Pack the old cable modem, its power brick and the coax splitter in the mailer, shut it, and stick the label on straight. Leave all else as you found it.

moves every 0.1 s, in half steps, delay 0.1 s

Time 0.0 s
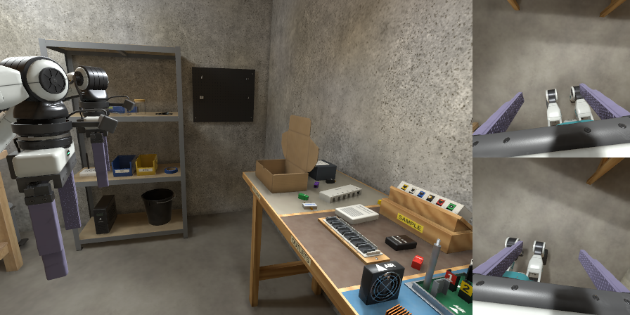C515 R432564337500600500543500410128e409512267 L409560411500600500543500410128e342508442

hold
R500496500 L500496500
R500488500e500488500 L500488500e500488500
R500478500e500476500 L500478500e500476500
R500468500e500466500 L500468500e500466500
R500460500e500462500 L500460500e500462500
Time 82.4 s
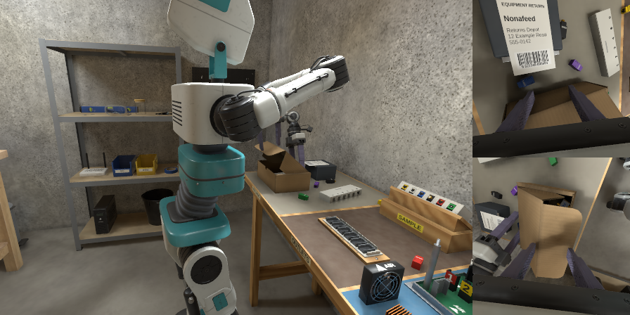C515 R541562520516591538406526476072e570487432 L581592535509593464522462410078e502513573

R502540501
R504532501
hold
R502504500
hold
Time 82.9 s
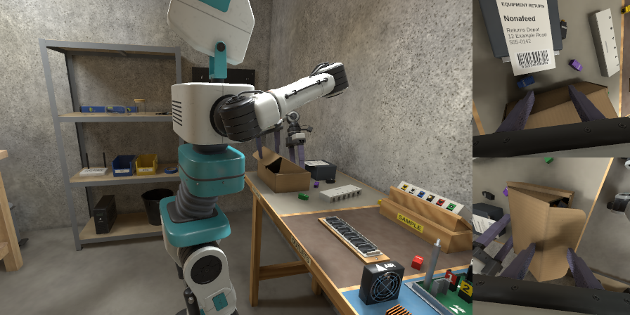C515 R541569520516591538406526476072e570490433 L581592535509593464522462410078e502513573

hold
R517506504
R532512507
R539510509
R539504509e506504490
R537504510e506502490
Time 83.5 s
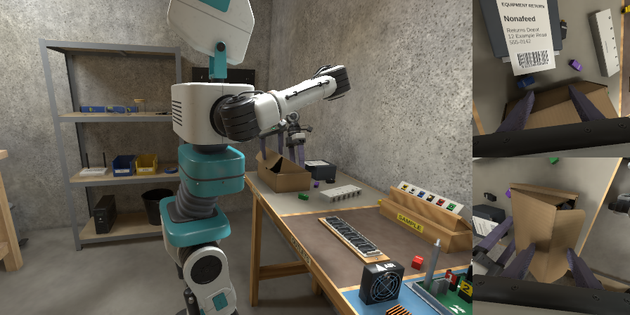C515 R547571521515591537406526476072e572492431 L581592535509593464522462410078e502513573

R535506508
R521516503
R505522497
R495524495
R491524496
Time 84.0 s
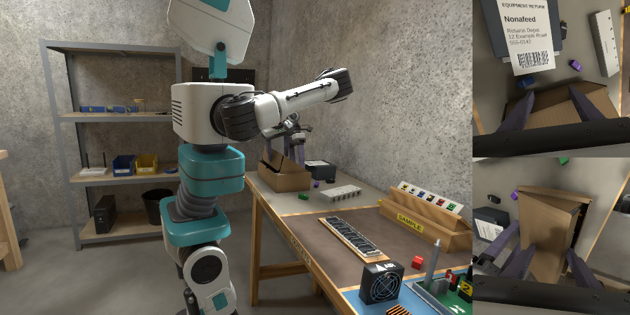C515 R552574522516591538406526476073e573494431 L581592535509593464522462410078e502513573

R493520496
hold
R498506499499500502500
hold
R498504499499500504506 L500500500500500500487
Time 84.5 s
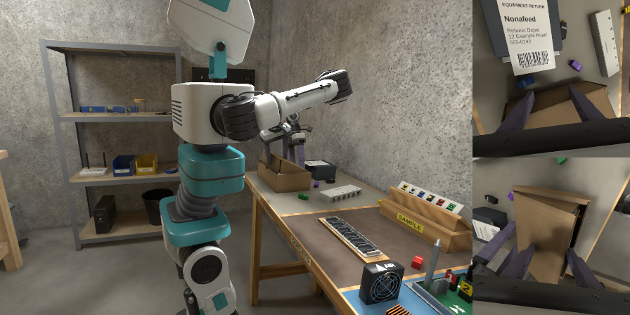C515 R551576522516591538407527476073e573495431 L581592535509593464523462410078e502513573

R491508498496500511500
R485510497494500520500
R479510499492500527500
R473512498491500531500 L500496500
R475514500493500530500 L507470503
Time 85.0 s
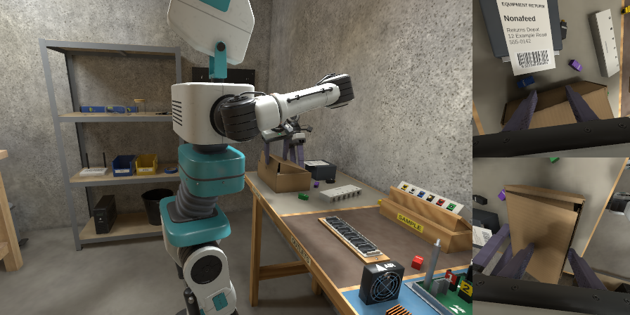C515 R549577521503594534404512475079e575500430 L581592535509593464523462410065e502513573

R481518498492500529500 L512444509498498500500
R483522498493500524500 L519442526492490500500
R485524497496500519500 L522454542483480498500
R489516498 L518470541479476497500
R491508498 L511484530477474497500
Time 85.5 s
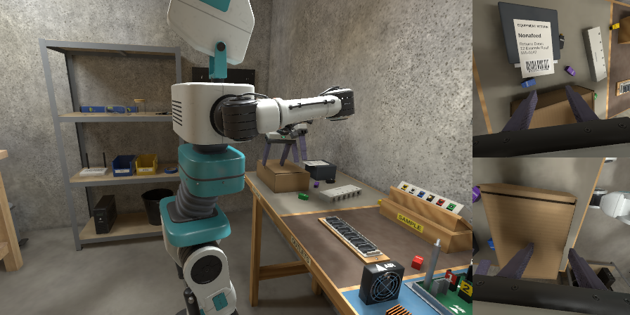C515 R546581521484594530403492476079e577507429 L585579542515589457531455417065e500511574

R497486495499498504500 L509492521477472497500
R506460490499496506500 L508492515479472497500
R541452480504496507500 L504492509479474497500
R572464465506496509500 L501492506477474497500
R586474457506494509500 L504494507477472497500
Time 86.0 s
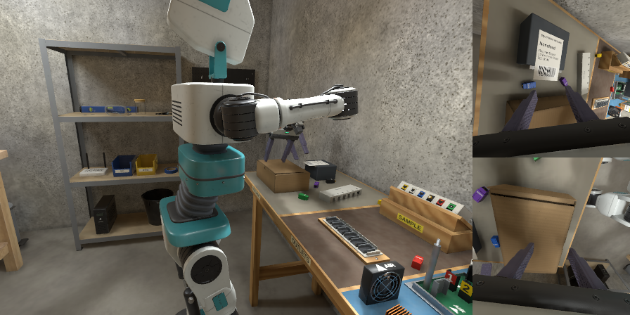C515 R551574517480593531404489473079e580507420 L587577547530578444549438439065e491516579

R585474459508494508500 L504494507479474497500
R574478464508494506500 L501494506479474497500
R561484469505496505500 L501496506477474497500
R535490484 L502496508477474497500e460510512
L500496510479472497500
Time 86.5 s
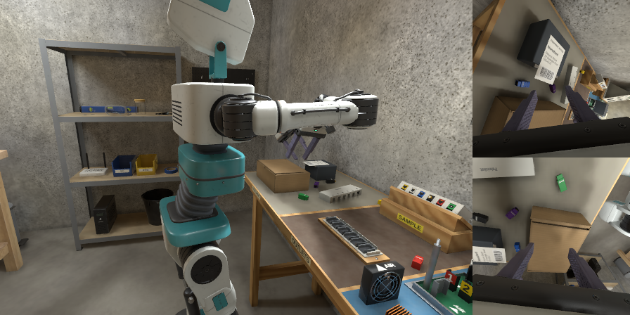C515 R572568507473589536406484468079e582510408 L587575549547564439559426468065e481520583

L498496511479472497500
R498502500500500500500 L501498512477474497500
L501502514477474497500
L500506516479474497500
L496506517481478496500
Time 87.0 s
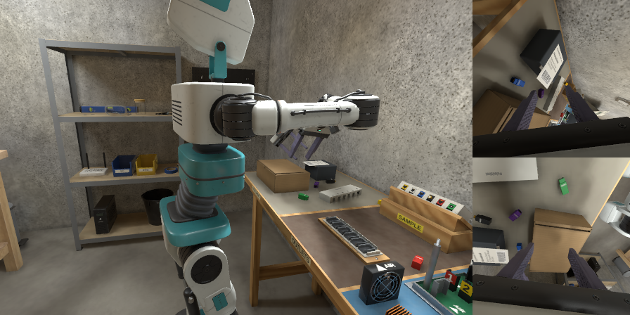C515 R572568507472589536407484468079e582510408 L588575552564550441562421501065e470525585

L495506515485482497500
L498504511492490500500
hold
L502500500500500500500
hold
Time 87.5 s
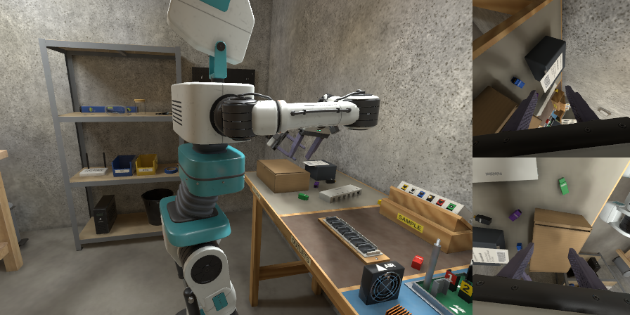C515 R572568507473589536407484468079e582510408 L587576555571544444560421515065e467527586

R497500503500500500460 L501502498
R470508513500500500460 L508506492
R442518524500500500460 L517510486
R423524532500500500460 L521512483
R418524536500500500460e492492537 L521512485
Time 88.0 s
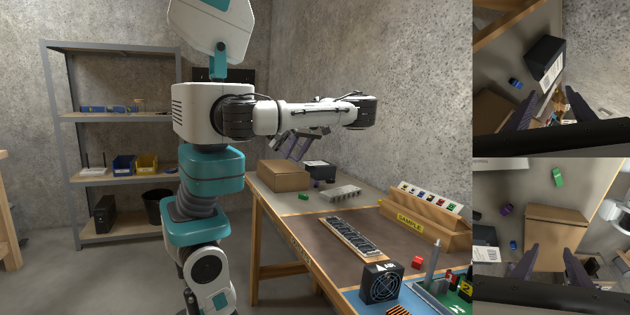C515 R561571512473589536407484468039e582511413 L590578552571543444560421515065e470528585

R416524536500500500462e490492544 L519512485
R421524533e489500542 L517512486
R445530521e491510533 L516510488
R472536511 L514510491e516500496
R489540505 L516508488
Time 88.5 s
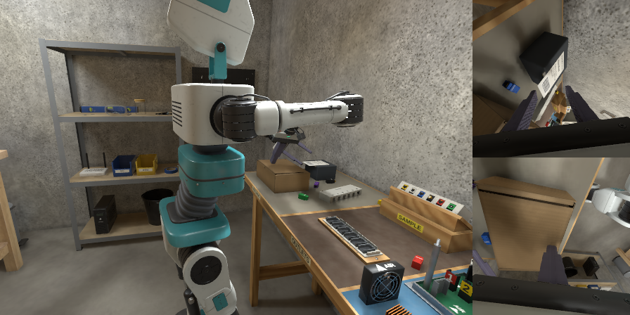C515 R544579519473589536407484468000e579511422 L595581548571544444560421515065e475530584

R498538500 L514506489
R500526500 L507506494
R502522500
R505498497
R515472492
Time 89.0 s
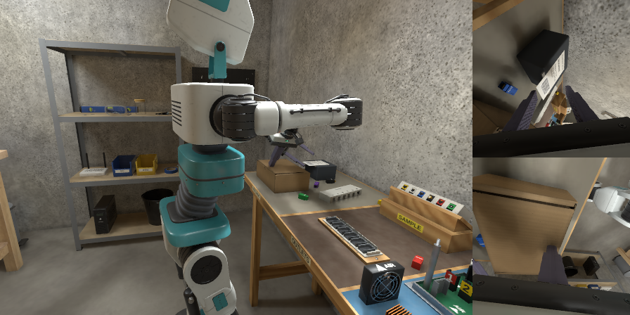C515 R544581519472589536407484468000e579512422 L597582547571544444560421515065e477530583

R545456481
R572456467
R585464459
R585468461
R574474466
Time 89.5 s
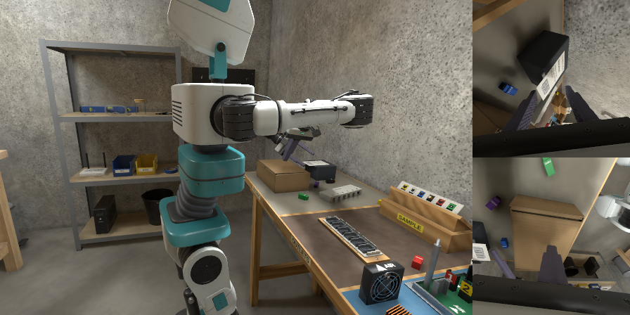C515 R562571511473589536407484468000e582510411 L597582547571544444560421515065e477530583

R557480472
R533490484
hold
R500500500
hold
L500500500500500500460
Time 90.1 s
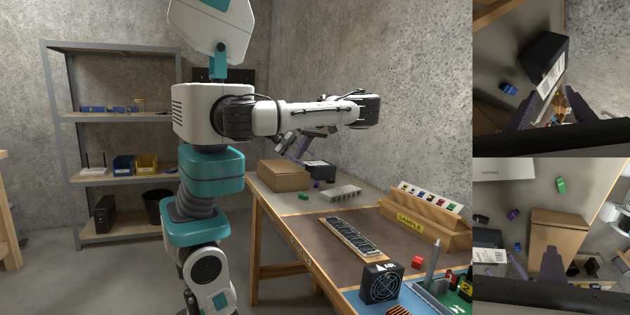C515 R570568507473589536407484468000e582509408 L597582547571544444560421515065e477530583

L500500500500500500460
L500500500500500500460
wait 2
L500500500500500500460
L500500500500500500475
hold
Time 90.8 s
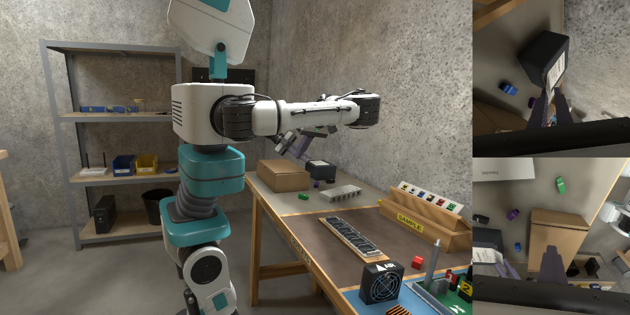C515 R570568507473589536407484468000e582509408 L597582547571544444560421515000e477530583

L502496500
L500482500
L498466500
L494456499
L491446498
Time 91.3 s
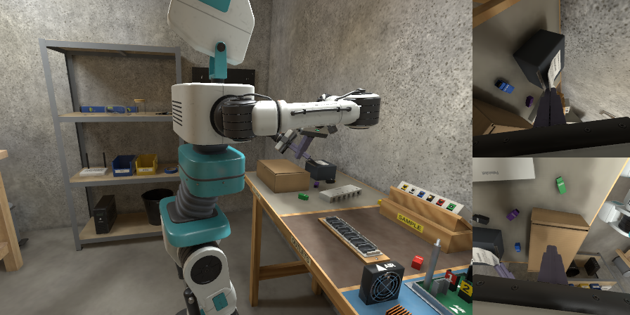C515 R570568507473589536407484468000e582509408 L596577547571544444560421515000e476527584

L486440493
L476440487499500502500
L453454474498498509500e457458510
L431468461497498513500e447456510
Re500502500 L421478453495500515500e442464505
